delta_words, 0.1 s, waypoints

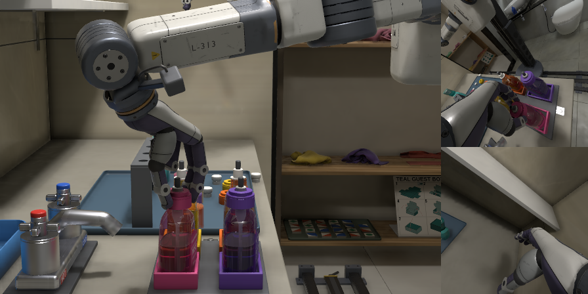R -29 -16 1772, 0 100 0, -99 0 17, 96, tips 15 -12 123, 21 106 124, 4 106 125, -13 107 122, -28 104 102. L -61 248 923, -1 100 0, -69 -1 -73, 29, tips 23 -23 124, 24 -69 125, 5 -66 125, -10 -43 56, -22 -42 51. Base. Camera 377, 0 19 98, 100 0 0

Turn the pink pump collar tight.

R right 1 up 1 near 1t500500500 L right 2 down 2 near 1 cw 18 tipright 1 close 15t491469489i498517495m501512495r500501500l500500500 B500500500
